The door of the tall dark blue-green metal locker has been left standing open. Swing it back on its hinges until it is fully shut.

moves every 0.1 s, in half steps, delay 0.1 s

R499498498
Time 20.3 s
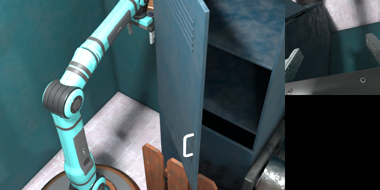C549 R479819609500600500420500560110

R487498495504502498500
R469498491506504495500
R441498480512508492500
R418498468516514488500
R408498456521522483500
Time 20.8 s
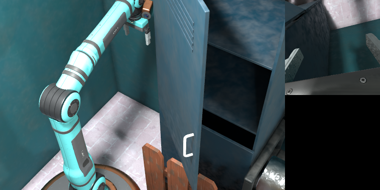C549 R471819607504600505422500563110

R406500443524528482500
R419500433526534481500
R436500422526536481500
R455500415524538482500
R472500409523538482500
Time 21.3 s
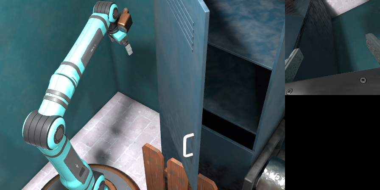C549 R455819593521596519439498579110

R487498404521540483500
R500498398519540484500
R510498393519540484500
R519500388517542485500
R528498384517542485500
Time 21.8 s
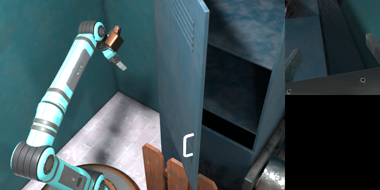C549 R456820572539589524464491593110

R537498380515544486500
R545498376514544487500
R550500374514544487500
R555500374513544489500
R559500374513544489500
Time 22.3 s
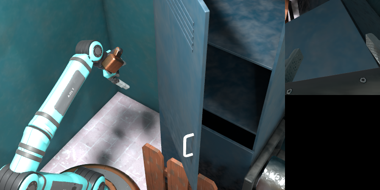C549 R465820547553582519493481598110

R559500378511544490500
R556500386509540491500
R553498394507538492500
R551500400506536495500
R550500405505534496500
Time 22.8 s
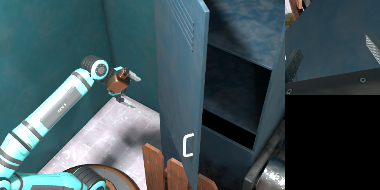C549 R476820523561578510520473594110

R550500405505534497500
R549500408505532497500
R549498408505532497500
R547500409505532497500
R548500406506534499500
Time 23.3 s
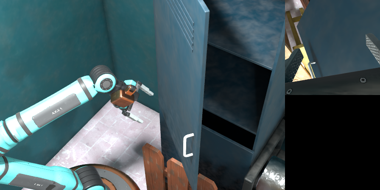C549 R486820504563577499540468586110

R549500403506536499500
R549500399506536499500
R549500394506538499500
R544500399506538499500
R538500413505532497500
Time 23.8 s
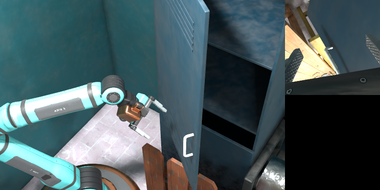C549 R495821483562577488560463571110

R527500436504524498500
hold
hold
R504500494
hold
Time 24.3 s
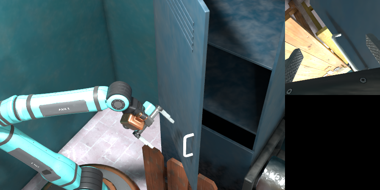C549 R499821476561577483567461564110

hold
hold
hold
hold
R503498496
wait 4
R517500503
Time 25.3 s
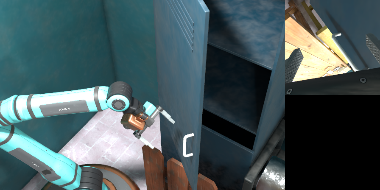C549 R499821475561577482567462564110

R533500509
R545500511
R550498511
R549498510500498500500
R547498510500496500500
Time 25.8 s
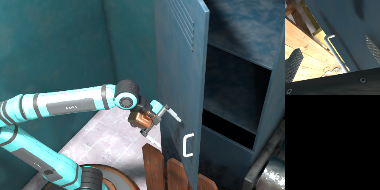C549 R507821477561577482567462564110

R549500510500492500500
R554500510499488498500
R566498513497484499500
R577498516497482499500
R591498523497478499500
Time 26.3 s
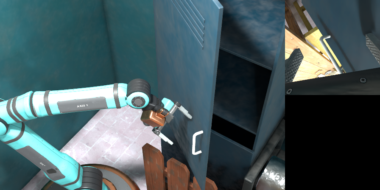C549 R519820480563577487561462570110

R602498531497474499500
R607498537497472499500
R609498543497470499500
R608498548496470497500
R603498552496470497500
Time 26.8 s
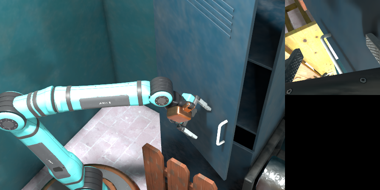C549 R541820488564577498545464582110

R594498552498472496500
R583496553498474496500
R573496549498478496500
R563496547499480498500
R552498544499482498500
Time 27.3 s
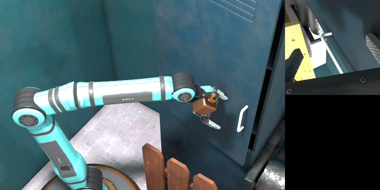C549 R559820499564576508529465589110

R545496538499484498500
R536496534499486498500
R530496530499488498500
R526498525499490498500
R519496522501492497500
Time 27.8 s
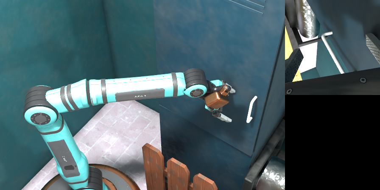C549 R567820507564576514520466592110

R516496519501494497500
R512496516
R508498512500498500500
R503498505500498500500
R503498505
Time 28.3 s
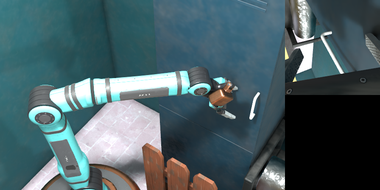C549 R570820509564575516517466593109

hold
hold
R491498491
R480498476
R461494457
R443488441
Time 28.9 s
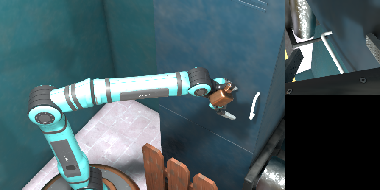C549 R569820507564575516517466593110

R429482432
R424480430
R421478434
R424474439
R433476453
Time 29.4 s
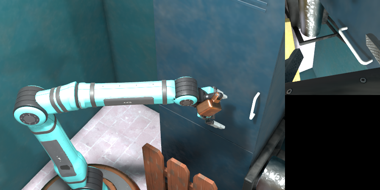C549 R555817494564575516517465592110

R448478465
R468486480
R483492488
hold
hold
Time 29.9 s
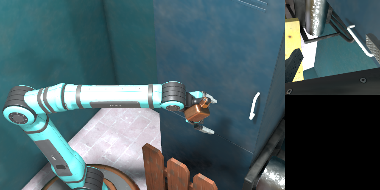C549 R546814488564575516517466592110

hold
hold
hold
hold
R496496500
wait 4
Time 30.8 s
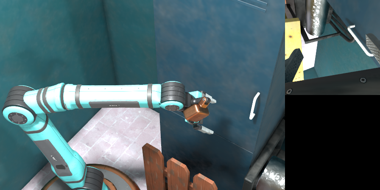C549 R546814488564575516517466592110

hold
hold
hold
hold
hold
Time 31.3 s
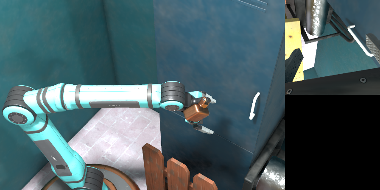C549 R546814488564575516517466592110

hold
hold
hold
hold
hold
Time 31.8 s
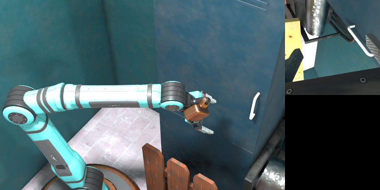C549 R546814488564575516517466592110

done
